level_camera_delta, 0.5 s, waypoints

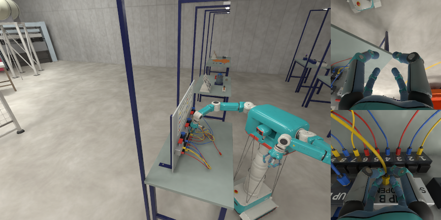R 255 1023 1376, -21 97 9, -90 -16 -42, 12, tips 0 -9 121, 10 0 121, 0 16 121, -16 0 122. L 723 910 829, -21 98 -3, 82 15 -56, 44, tips 0 28 123, 29 0 123, 0 -29 123, -29 0 123. Base. Camera 1230, -1 48 88, 100 2 0

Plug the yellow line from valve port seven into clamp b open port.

R504499498500500502488t500525480i464500465m500462468r539500467 L497501500500500500501t500500500i500500500m500500500r500500500 B500500500
